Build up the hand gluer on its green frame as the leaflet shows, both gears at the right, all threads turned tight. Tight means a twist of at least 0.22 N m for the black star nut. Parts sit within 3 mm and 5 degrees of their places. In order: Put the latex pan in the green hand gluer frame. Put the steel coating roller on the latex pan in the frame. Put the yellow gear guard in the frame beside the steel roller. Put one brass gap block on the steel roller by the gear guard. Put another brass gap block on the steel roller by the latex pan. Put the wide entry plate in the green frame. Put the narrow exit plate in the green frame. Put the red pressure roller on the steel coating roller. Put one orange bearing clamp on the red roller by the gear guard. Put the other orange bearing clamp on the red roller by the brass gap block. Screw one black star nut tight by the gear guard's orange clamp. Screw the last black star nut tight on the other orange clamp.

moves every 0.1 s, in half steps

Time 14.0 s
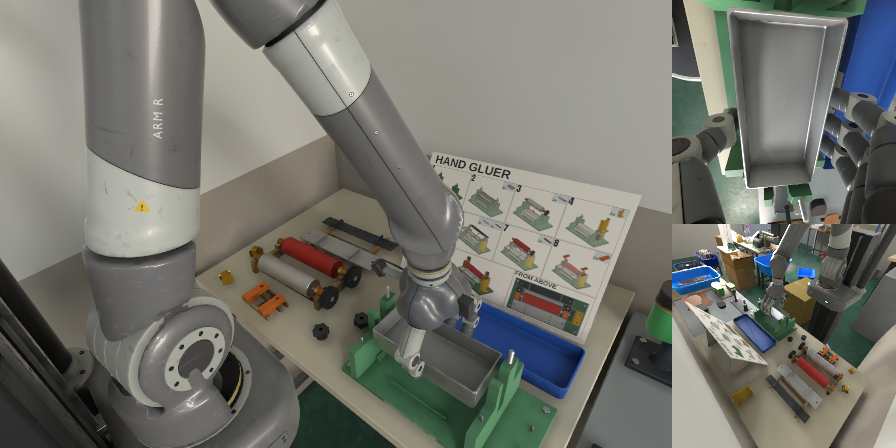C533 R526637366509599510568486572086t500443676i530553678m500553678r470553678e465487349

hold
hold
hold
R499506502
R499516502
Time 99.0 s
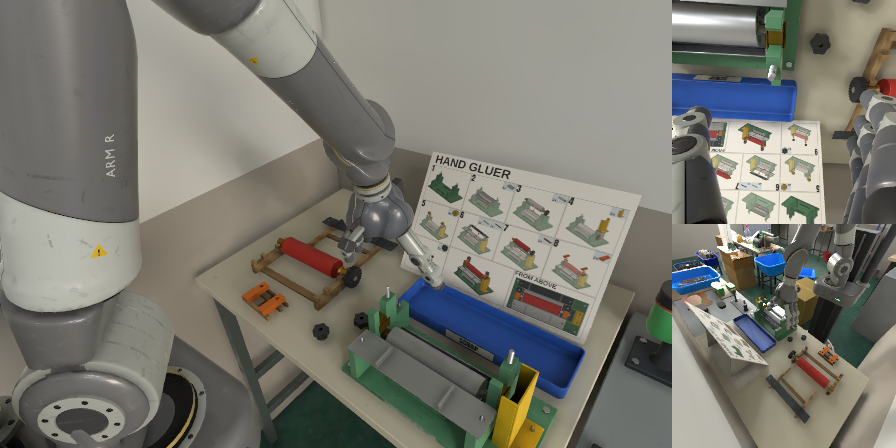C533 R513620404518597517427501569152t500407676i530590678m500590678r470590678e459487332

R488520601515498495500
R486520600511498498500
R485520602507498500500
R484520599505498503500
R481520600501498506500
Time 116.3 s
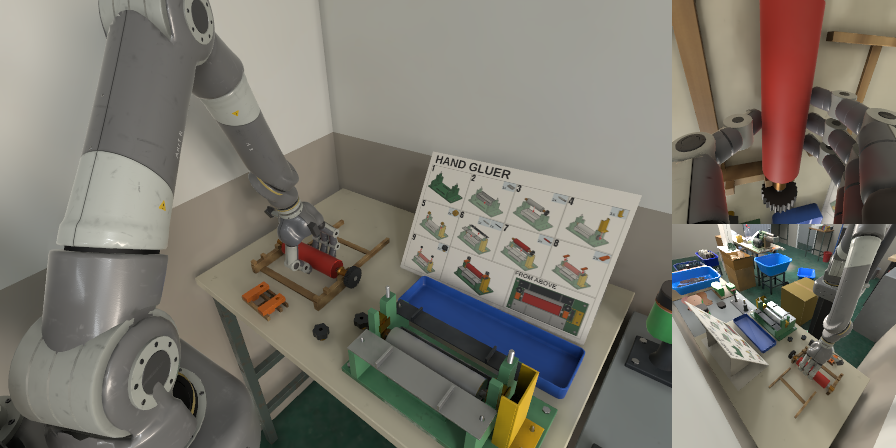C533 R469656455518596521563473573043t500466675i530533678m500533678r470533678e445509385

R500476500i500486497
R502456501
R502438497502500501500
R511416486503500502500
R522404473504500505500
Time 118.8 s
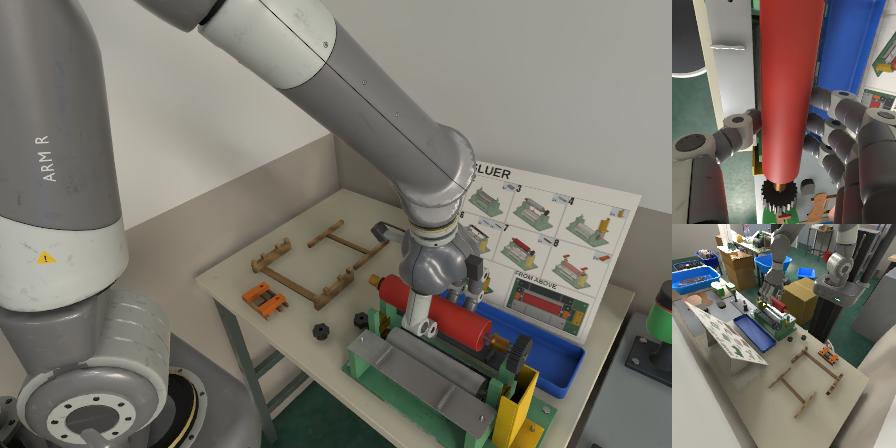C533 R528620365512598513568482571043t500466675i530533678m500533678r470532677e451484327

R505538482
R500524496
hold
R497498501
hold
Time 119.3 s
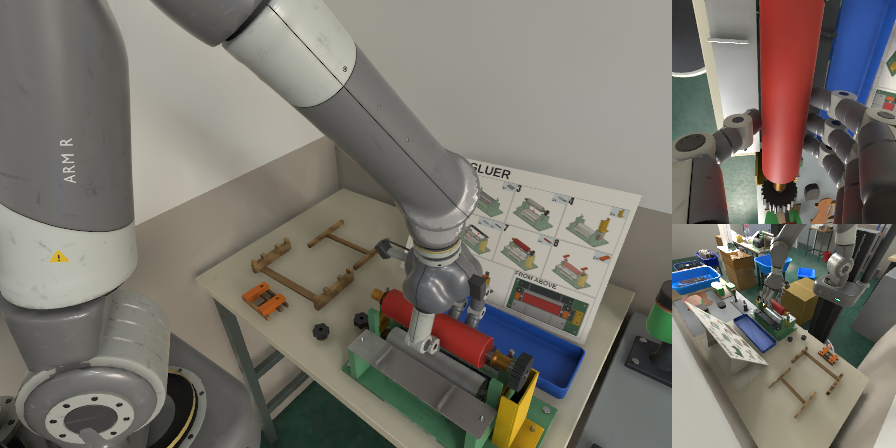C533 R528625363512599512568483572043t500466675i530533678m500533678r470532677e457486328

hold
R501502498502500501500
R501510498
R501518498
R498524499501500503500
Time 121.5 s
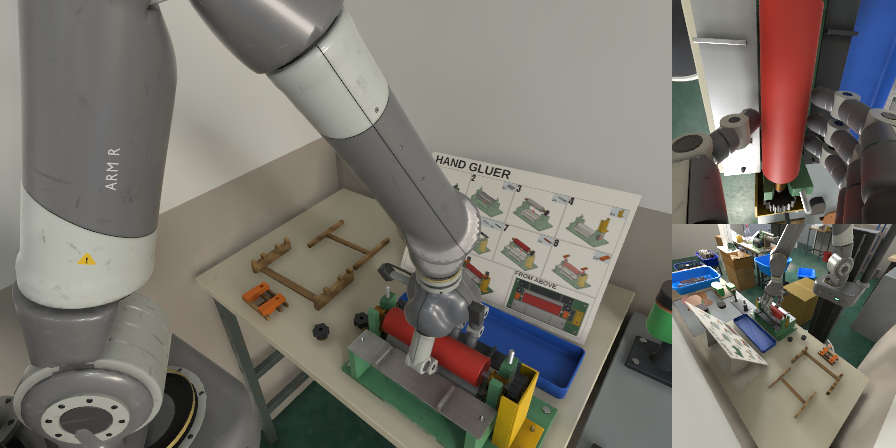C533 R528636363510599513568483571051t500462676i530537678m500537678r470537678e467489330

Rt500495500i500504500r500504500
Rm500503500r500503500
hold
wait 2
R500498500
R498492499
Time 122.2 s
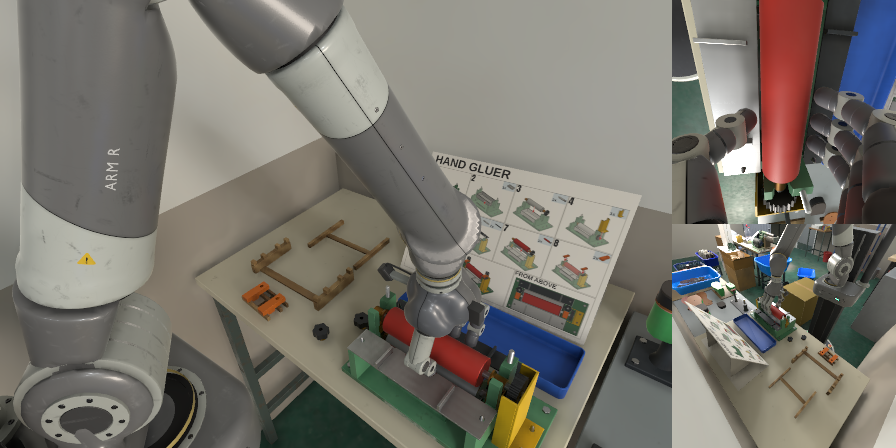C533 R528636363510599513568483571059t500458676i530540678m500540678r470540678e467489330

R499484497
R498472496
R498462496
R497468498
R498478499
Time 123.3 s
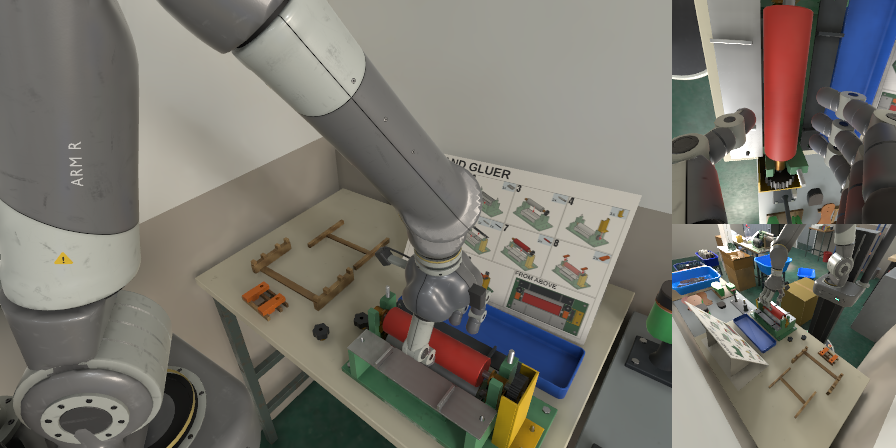C533 R528628362510599513568483571062t500456676i530543679m500542678r470543679e459486328

Rt500460503i500559493m500537503r500559493
Rt500458498i500561485m500536499r500560484
Rt500473497i500542484m500528496r500541484
Rt500486496i500522487r500522487
Rt500492497i500514489r500515489
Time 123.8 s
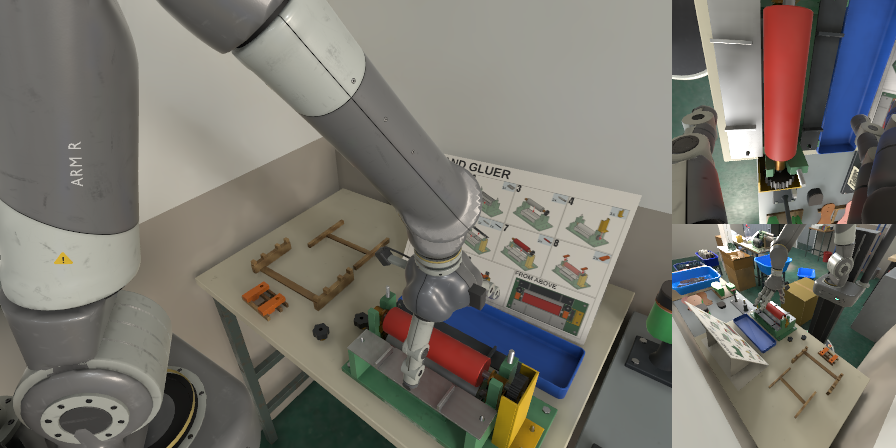C533 R528628362510599513568483571152t500411678i530616665m500589679r470615664e459486328

Rt500495498r500511491
R500498500t500501499m500497500
R497492505t500511500m500489500
R491486513499500497500t500511500
R481486530t500510499m500490499
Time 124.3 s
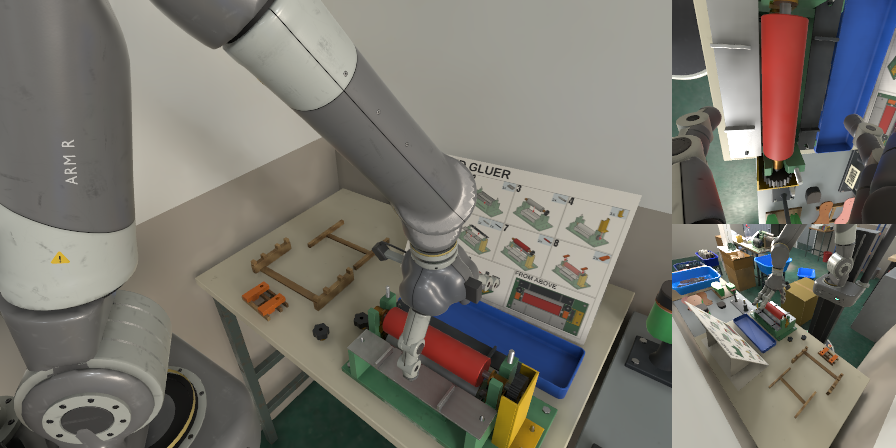C533 R526626365511598513568483571137t500418677i530623658m500579679r470623659e457486328

R469492549499500497500t500508499m500490499
R456500569499502494500t500507499m500490499
R446506582502502494500t500506500m500489500
R437510583503500495500t500507500m500488500
R434512581505500496500t500507500m500488500
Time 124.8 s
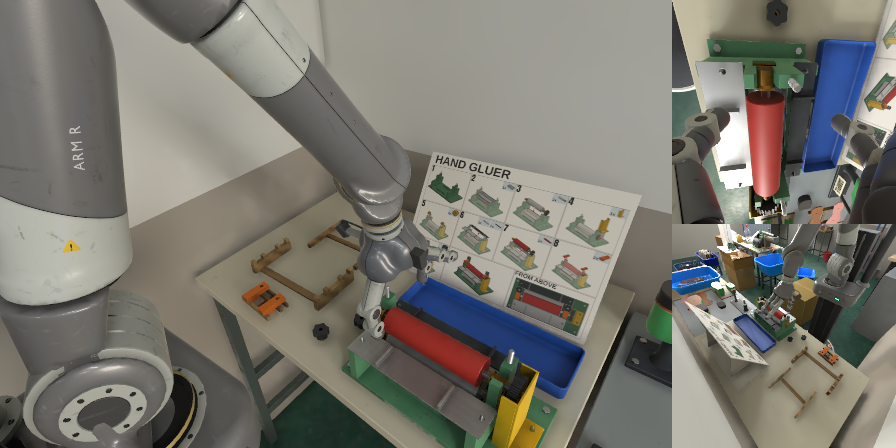C533 R512627385516598514568479571111t500428676i530623658m500562678r470623659e452485333

R429514578508502498500t500508500m500488500
R425516573509500501500t500508500m500495500r500502498
R423516569508500503500t500509500m500495500
R418516566507500504500t500509500m500496500
R414516561506500506500t500509500
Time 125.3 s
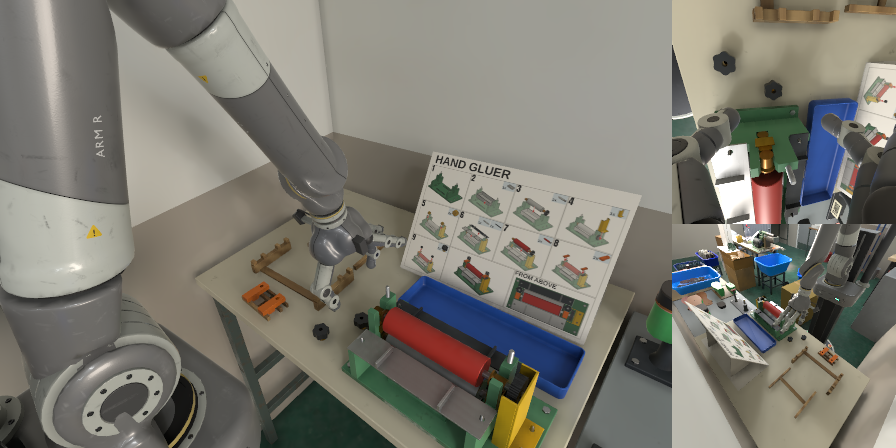C533 R491631404515597520569476569089t500439676i530623658m500552678r470622660e449485339

R411516555502500508500t500505500m500499500
R408518551499500509500t500504500i500499500m500489499r500501499
R406518547496500510500t500500499i500501499m500499500r500503497
R403520540494500510500t500503499i500502498
R402522535489500510500t500502500m500499500
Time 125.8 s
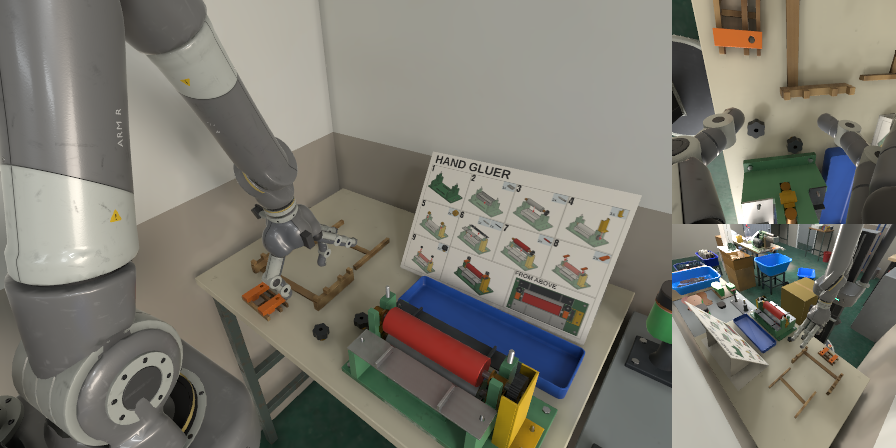C533 R465636417507599515571484569081t500444676i530621660m500549678r470621660e445487349

R405528530485500509500t500504500i500505496m500502500r500505496
R407532526483500508500
R423534520487502506500t500502500i500502498r500503497
R442534513491502504500
R468528506493500503500
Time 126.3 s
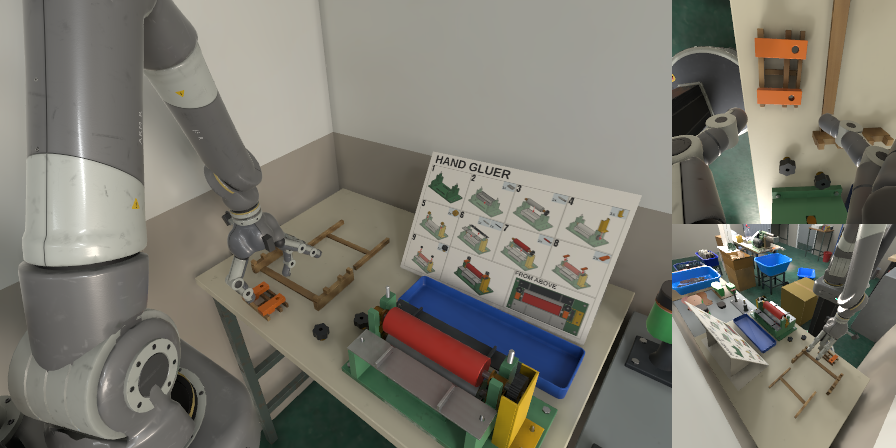C533 R445644422503600503572496569080t500447676i530625657m500550678r470625657e442493364

R485522502
R494512501
hold
hold
hold
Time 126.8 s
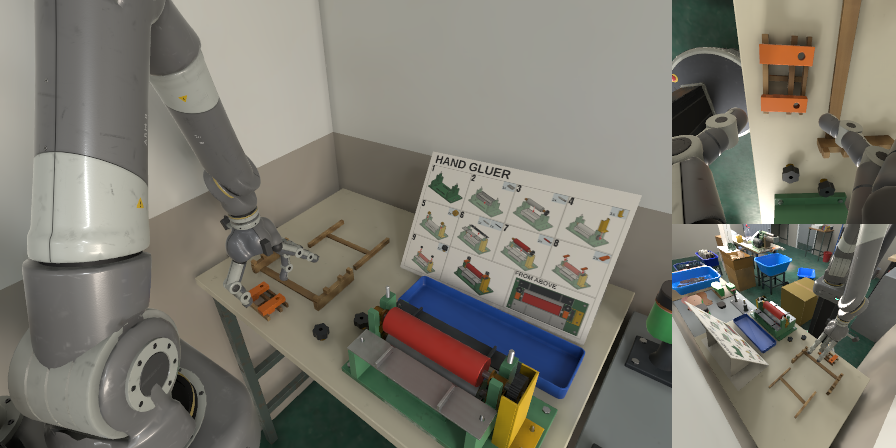C533 R443647422502600502572497569080t500447676i530624657m500550678r470625657e442495368

R502506501
R503516499
R503530499
R503542499
R503542499e512524534
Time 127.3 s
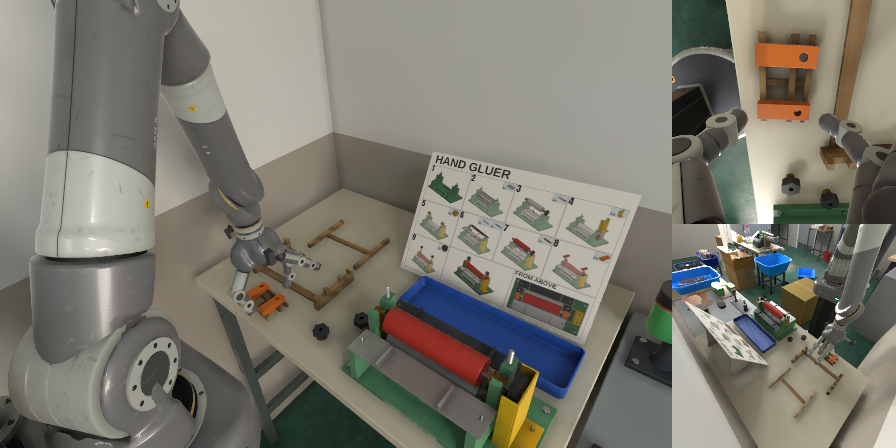C533 R444655422502600502572497569080t500447676i530624657m500550678r470625657e442498373

R503536499
R501526498
R498518499500498500500
R500510500
hold
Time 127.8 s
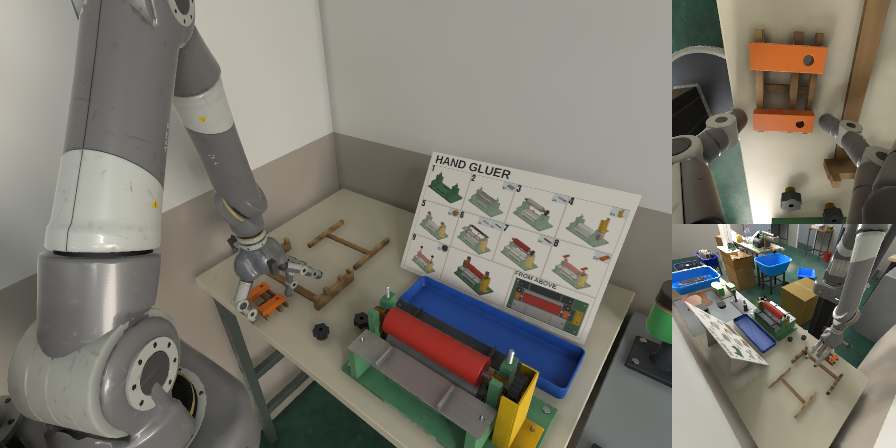C533 R444661422502600502571498570080t500447676i530624657m500550678r470625657e444502378

hold
hold
Rt500505500m500495500
hold
Rt500505500m500495500
Rt500505500m500495500
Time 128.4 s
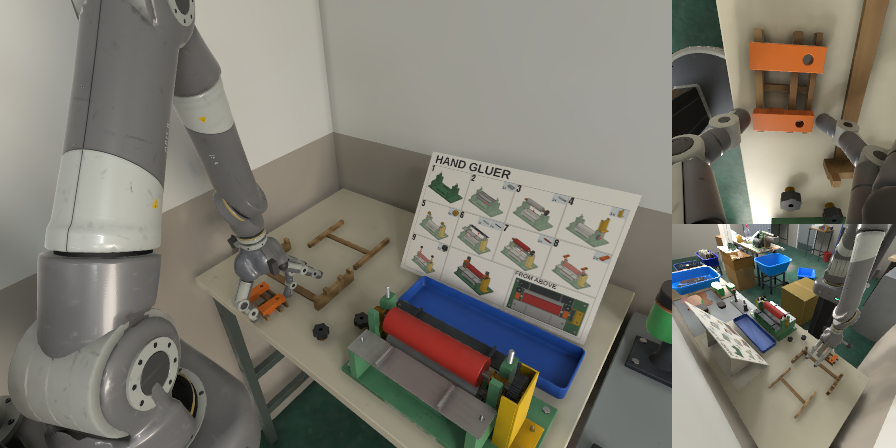C533 R444660422502600502571498570071t500451676i530624657m500546678r470625657e444502378

Rt500505500m500495500
Rt500505500m500495500
Rt500505500m500495500
Rt500501500m500499500
Rt500510498i500497503m500485497r500497503
Rt500520496i500493506m500469492r500493506
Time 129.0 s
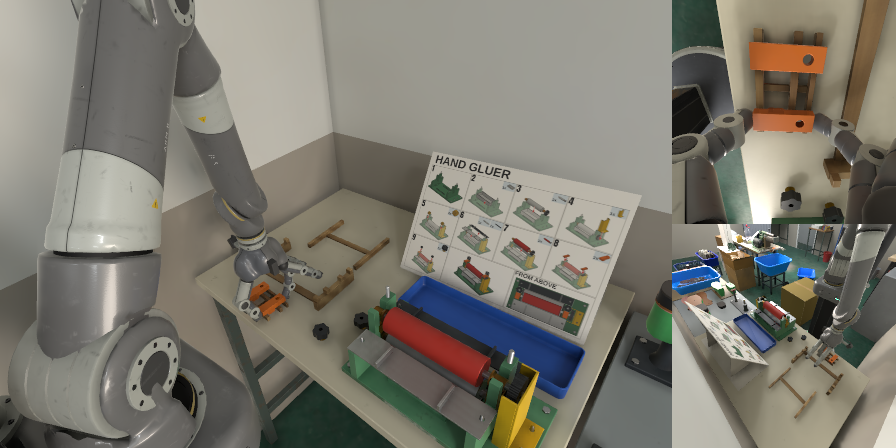C533 R444660422502600502571498570061t500456676i530623658m500540678r470624658e444502378

Rt500528493i500493506m500458486r500493506
Ri500492506m500460486r500492506
R500494500t500529492i500492506m500459485r500492506
R500484500i500492506r500492506
R501468498i500492505r500492505
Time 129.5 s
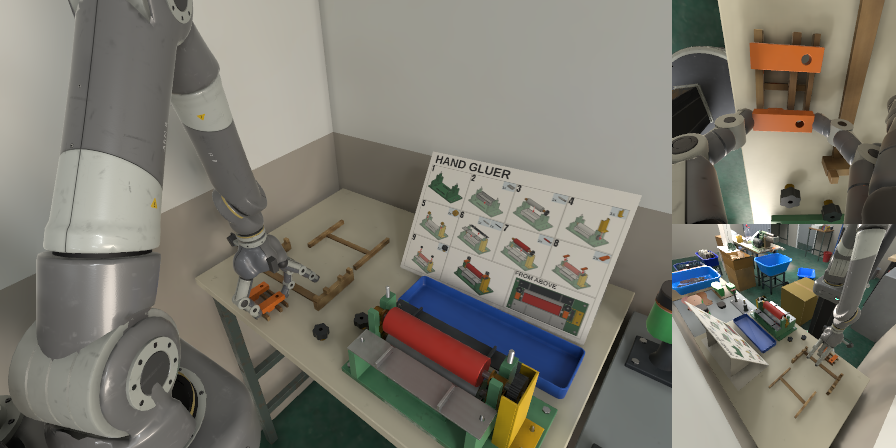C533 R444659422502600502571497570059t500457675i530612667m500539678r470613667e444501377

R504448498502500501500i500492505r500492505
R513428499504500500500i500493504r500492505
R527416496508500498500i500492504r500492505
R547414490509500496500r500493504
R565420484511500498500i500494503
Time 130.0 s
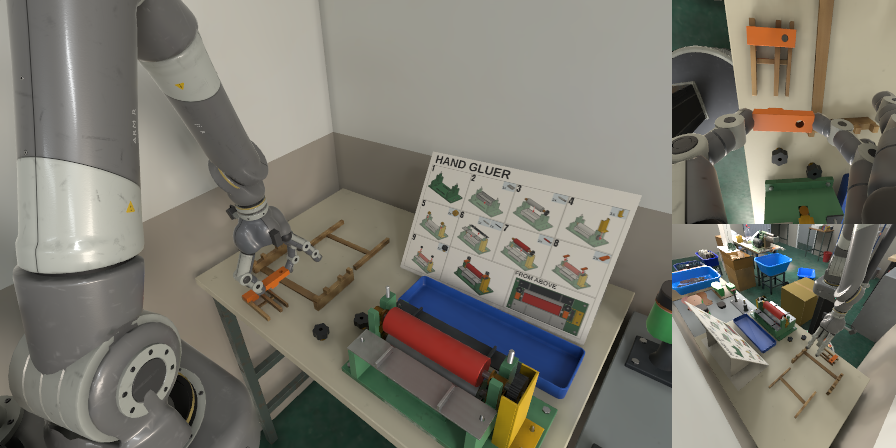C533 R452637421503600509571491570059t500457675i530600674m500539678r470600674e443491358

R579432480511498498500i500494503
R588444473510498495500
R593454469509500494500r500498501
R595464466507500493500
R597470463506500490500
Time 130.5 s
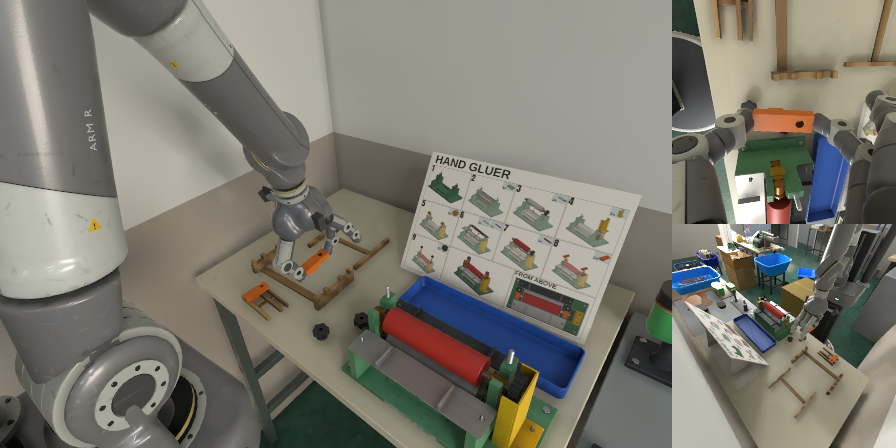C533 R477624413508598518570481569059t500457675i530595676m500539678r470598675e443485340

R595472459504500490500
R592474452501502491500
R593476448499502490500
R590478444496500491500
R587478442495500492500
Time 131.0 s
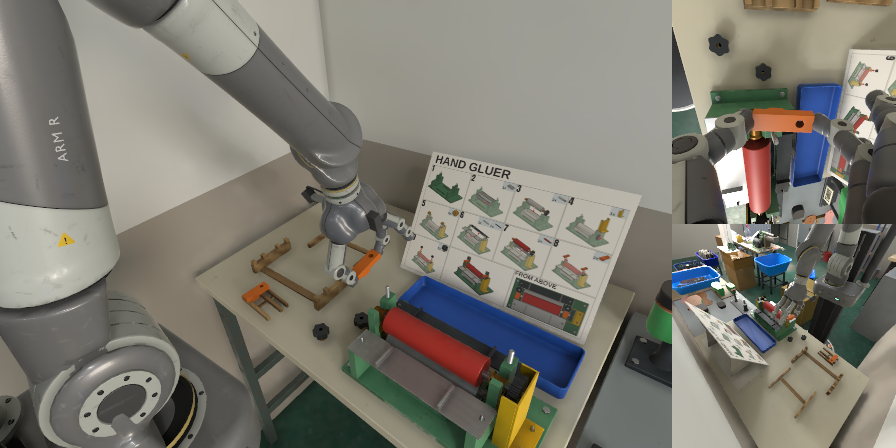C533 R502618399516597519568475569059t500457675i530595676m500539678r470597676e443483332

R585476438494500494500
R582476434493500496500
R580476430492500497500
R577476428491502499500
R573476426489502502500
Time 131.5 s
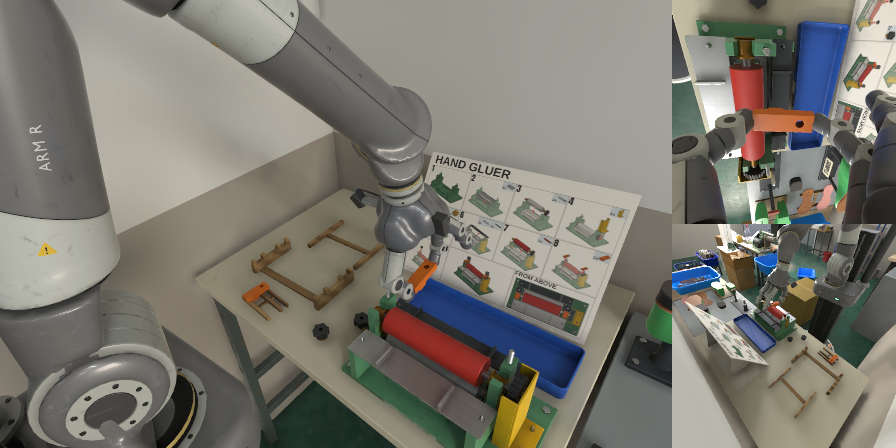C533 R524611380518598513568479570059t500457675i530595677m500539678r470597676e445483329

R569478421490500505500
R569482418490500508500
R568488415489500510500
R565500416490500512500
R559518419491500513500
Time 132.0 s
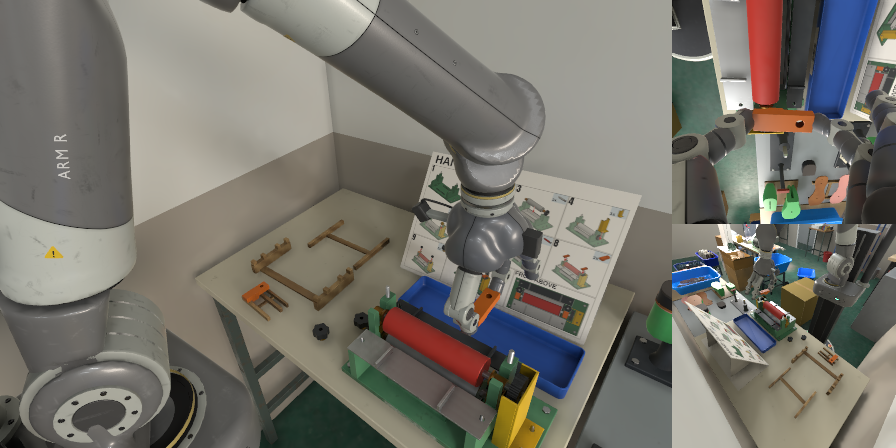C533 R543609357508600504569492572059t500457675i530595677m500539678r470597676e456486330

R546536435495500511500
R530548457497500508500
R512546477497500505500
R503536492
R501524498500500500500
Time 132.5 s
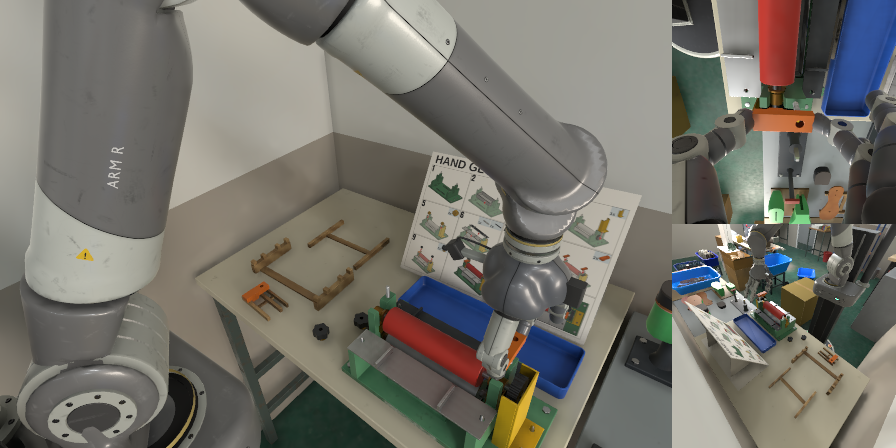C533 R548620348502600502569498572059t500457675i530595677m500539678r470597676e469491332

R498510499
hold
hold
hold
hold
R501504503
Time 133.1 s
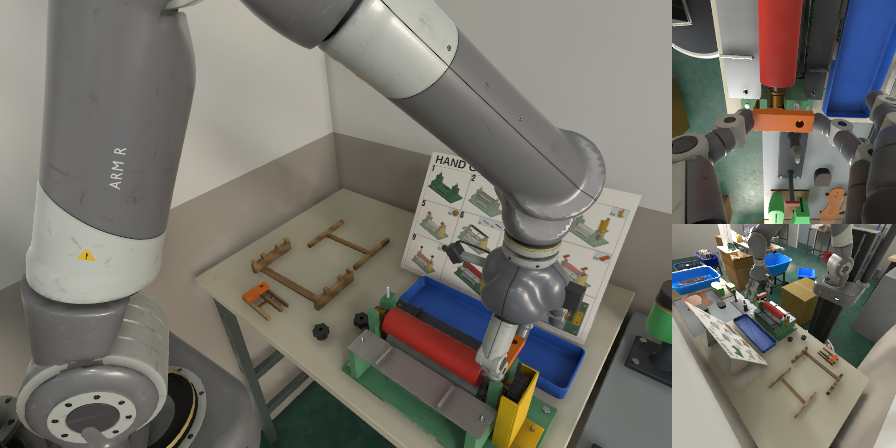C533 R548621348502600502569498572059t500457675i530595677m500539678r470597676e470491332

R501508503
R499510502498498499500
R499510502
R499510502
R500510500
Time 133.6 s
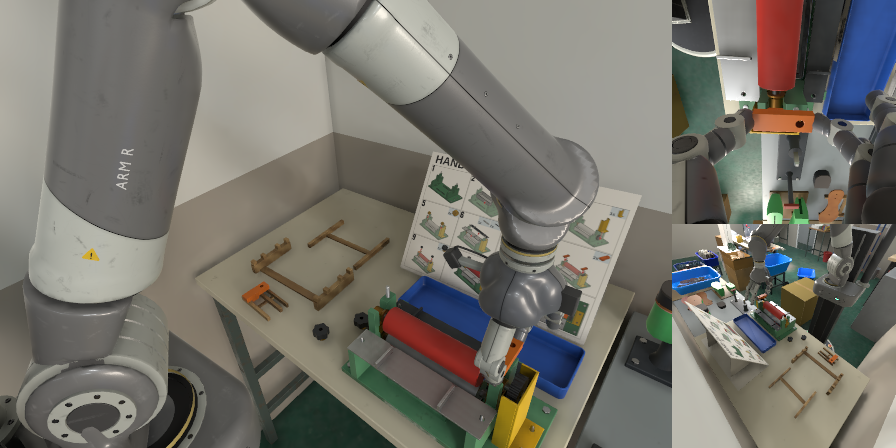C533 R548623349502600501568498573059t500457675i530595677m500539678r470597676e472492333

R501512498
R500512500
R499510502
R500508500
R500510500
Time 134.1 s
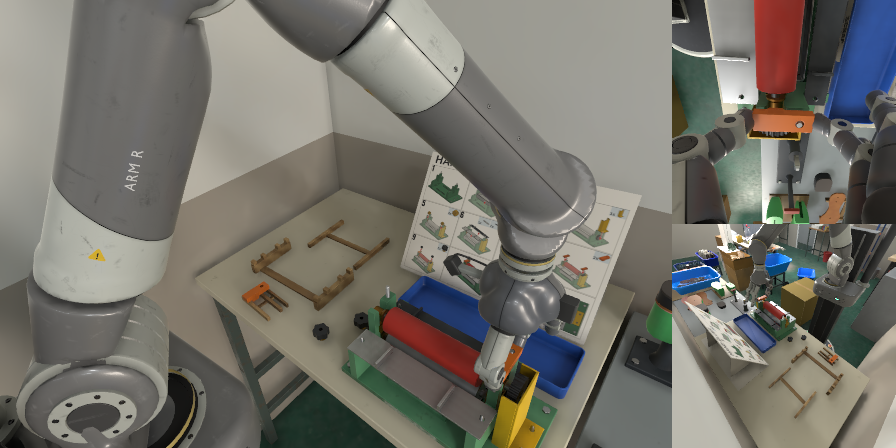C533 R548627348502600501568498573059t500457675i530595677m500539678r470597676e473493333

R500510500
R498510499
R498510499
R500508500
hold
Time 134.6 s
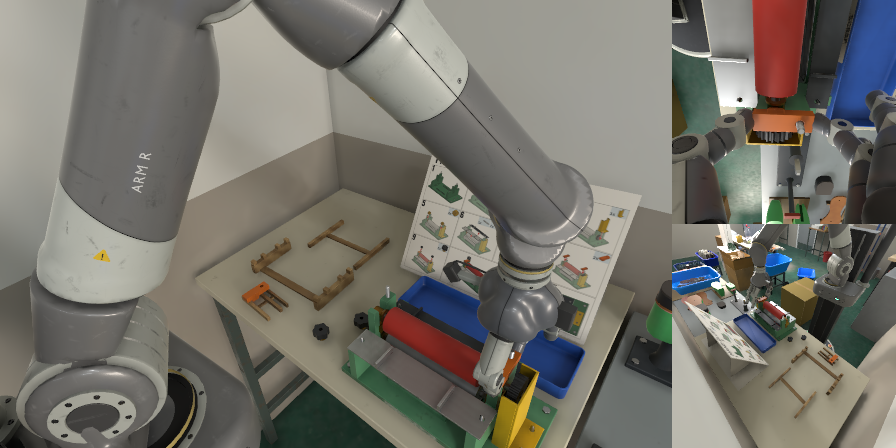C533 R548630348502600501568498573059t500457675i530595677m500539678r470597676e475494334

R500500500
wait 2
Rt500516497m500476494
Rt500502500m500497500
Rt500499500m500501500
Rt500497500m500502500
Rt500497500m500503500
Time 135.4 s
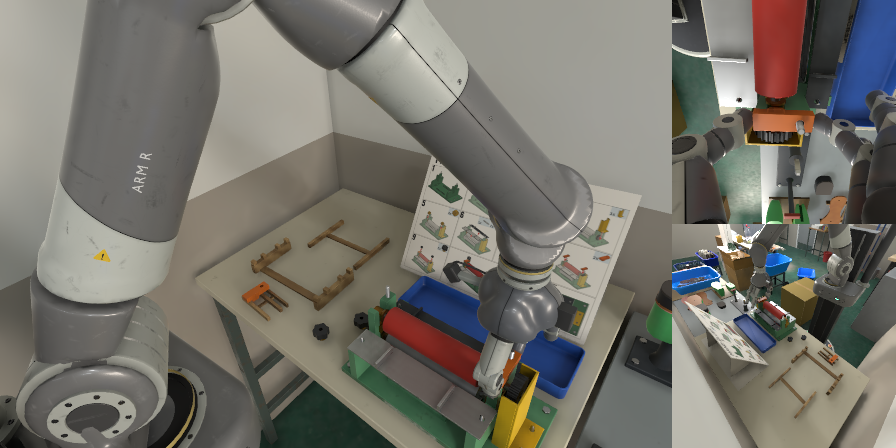C533 R548630348502600501568498573064t500454676i530595677m500542678r470597676e475494334

Rt500493500i500507497m500507500r500506497
Rt500492500i500517491m500509500r500516491
Rt500494500i500521487m500507500r500521487
Rt500497500i500519487m500503500r500517488
Ri500512491r500510491
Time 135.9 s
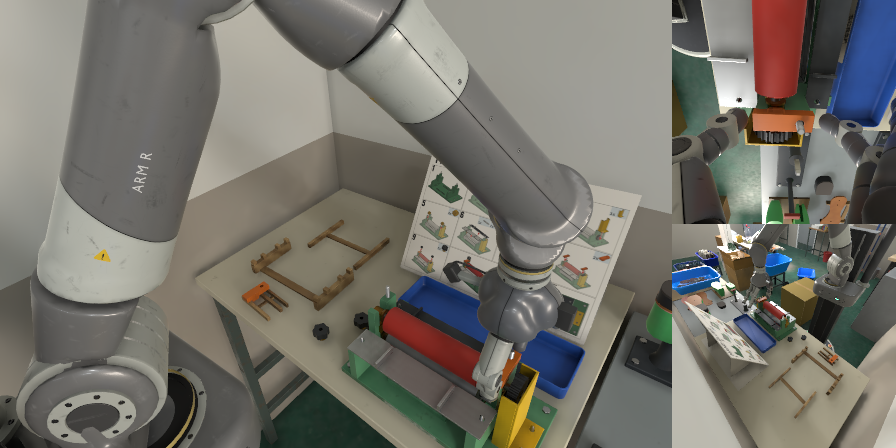C533 R548630348502600501568498573079t500447676i530617663m500550678r470617663e475494334

Ri500509493r500508493
Ri500505495r500505496
R500496500
R500488500i500501498r500505496
R499474502i500503497
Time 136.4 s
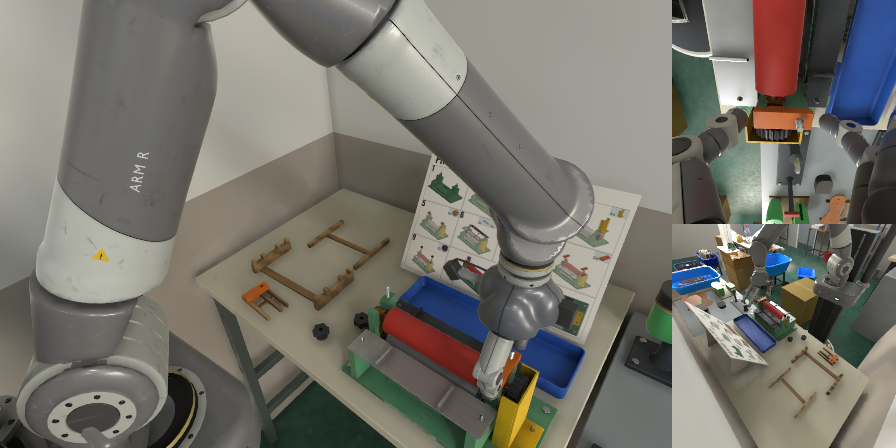C533 R548628348502600501568498573079t500447676i530619662m500550678r470623658e474493334

R496456502i500503497
R488444511501500498500i500503497r500502498
R475442532503502495500
R457454553504502493500i500503497
R443474571505500492500i500503497
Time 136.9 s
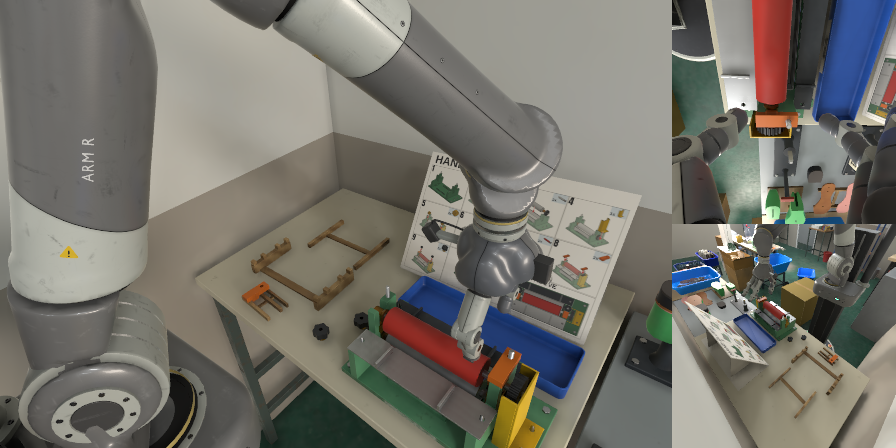C533 R541615357507600504569492572079t500447676i530617664m500550678r470623659e462488332

R436492578506500490500
R433504578509500489500i500505496
R432510577509500489500
R430514576510502492500i500505496
R428516575510500495500i500505496
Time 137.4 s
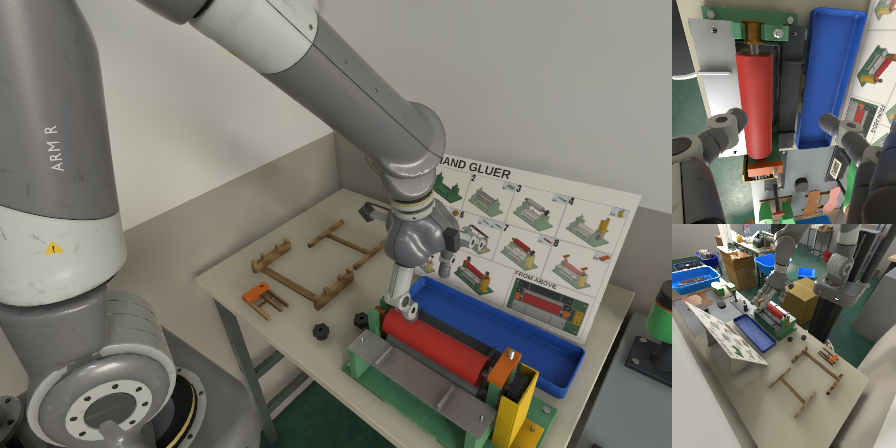C533 R523617379516598512568480570079t500447676i530621661m500550678r470623659e449484331

R428516572509500496500i500504496
R426516571508500498500
R424516568507500500500i500504496
R422516566508500503500
R421514564507500504500
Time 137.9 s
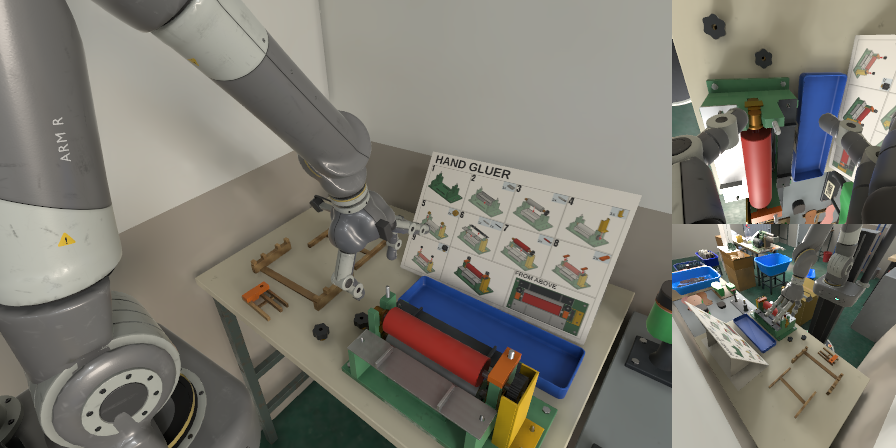C533 R502621398517597518568475569079t500447676i530621660m500550678r470623659e444484333

R419514560506498506500
R415516559505498508500
R414516557504500509500
R413516554502500511500
R413516551501498513500
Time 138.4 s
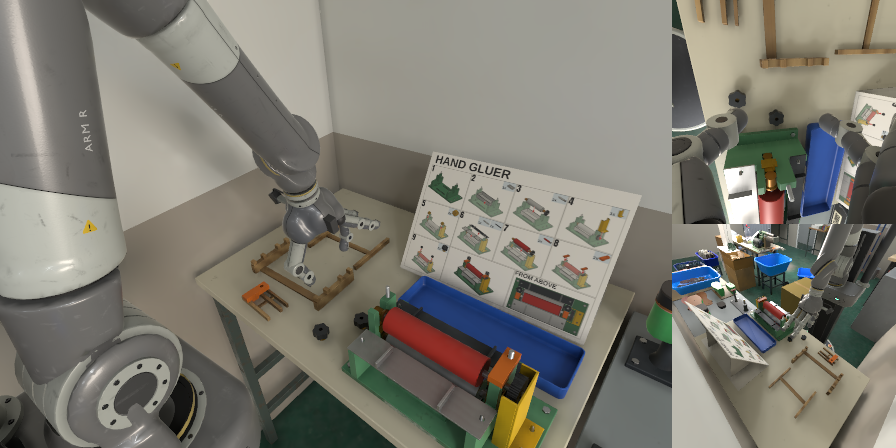C533 R481625412511597521570478568079t500447676i530621660m500550678r470623659e443484339

R411516547500498512500
R410518545499500513500
R408520543499500513500
R409524542497500512500
R410528537494498513500
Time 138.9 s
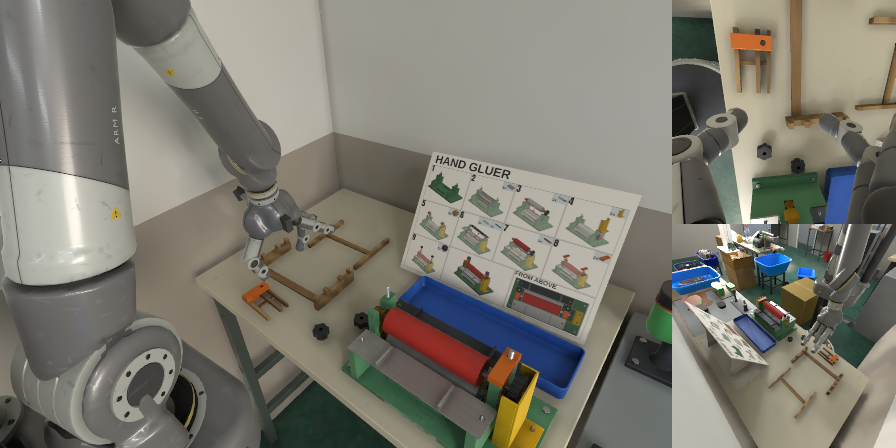C533 R453631426499598518572488569079t500447676i530621660m500550678r470623659e443487349

R412536534495498511500
R419544531496500510500
R429548526496500510500
R450546518
R470542509500500504500e510524540
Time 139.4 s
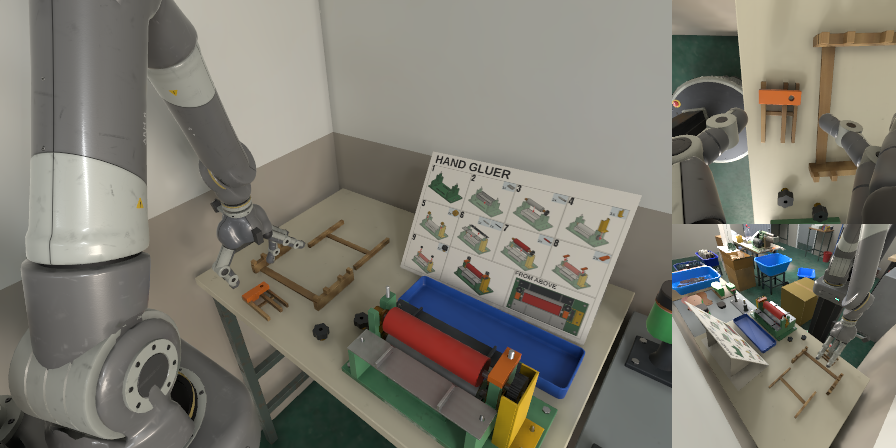C533 R434643433492599513572496569079t500447676i530621660m500550678r470623659e442494365

R485534505
R496522502
R499510502
R498502499500500500500
hold
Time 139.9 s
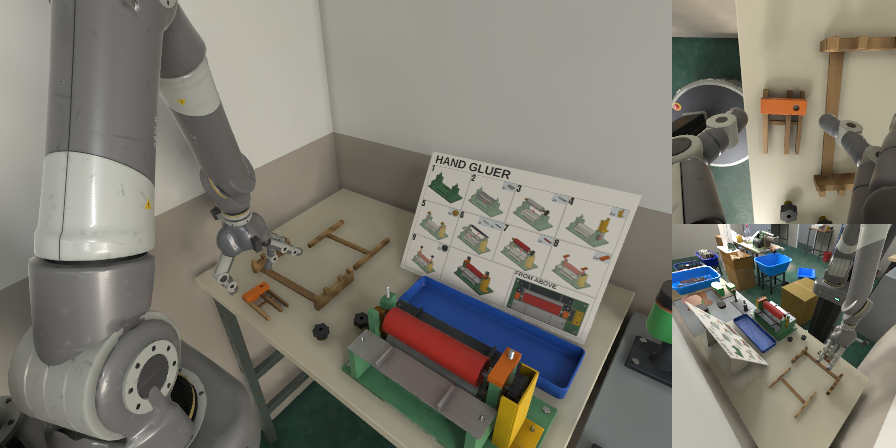C533 R433648433491599513572497569079t500447676i530621660m500550678r470623659e444497370

hold
R501506498
R501516498
R502530501i500505496
R501542503
R499542502i500503497
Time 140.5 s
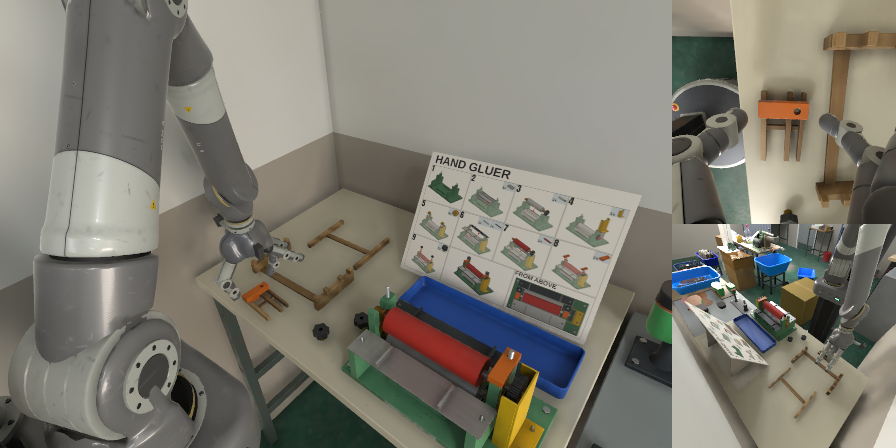C533 R433654433491599513572497569079t500447676i530624657m500550678r470623659e444500375

R499536502
R500526500
R500518500
hold
R498502499
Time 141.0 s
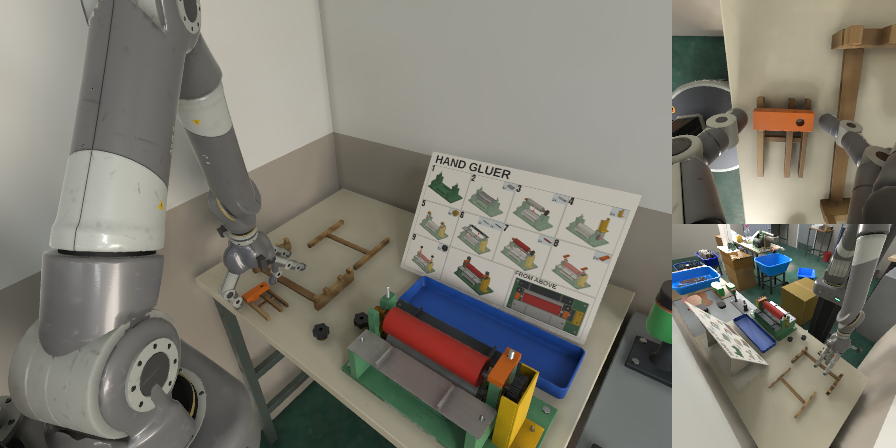C533 R433660434491599513572497569079t500447676i530625657m500550678r470623659e445504380

hold
hold
Rt500504500m500496500r500502498
Rt500505500m500495500
Rt500505500m500495500
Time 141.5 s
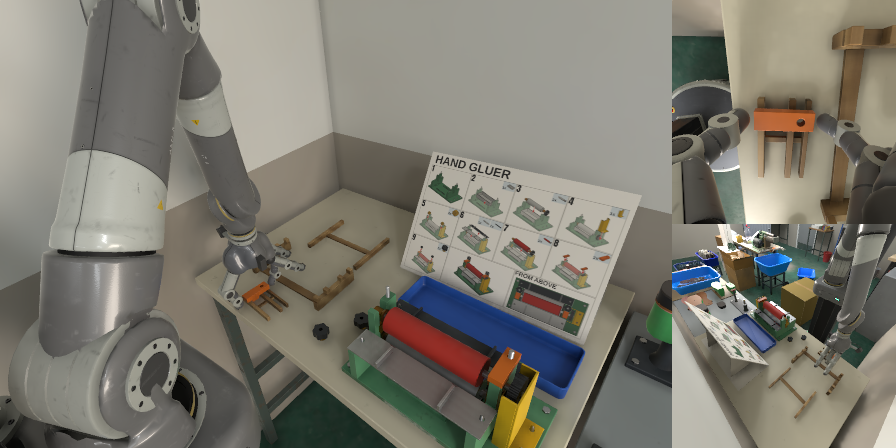C533 R433660434491599513572497569073t500450676i530625657m500547678r470622659e445504380

Rt500505500m500495500
Rt500505500m500495500
Rt500505500m500495500
Rt500505500m500495500
Rt500505500m500501500
Ri500499501m500492499r500502498
Rt500515497i500493506m500475494r500499501
